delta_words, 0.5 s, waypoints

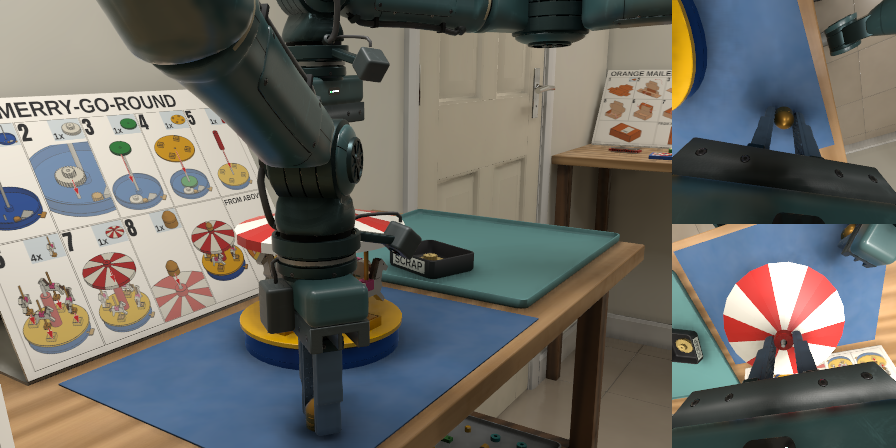R -21 132 731, 1 100 1, -59 1 -81, 25. L -16 279 540, 1 100 0, 32 0 -95, 26. Base. Camera 293, 0 22 98, 100 1 0

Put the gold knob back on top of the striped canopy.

R left 1 down 3 tipaway 0 close 24 L up 16 tipaway 0 close 25 B500500500
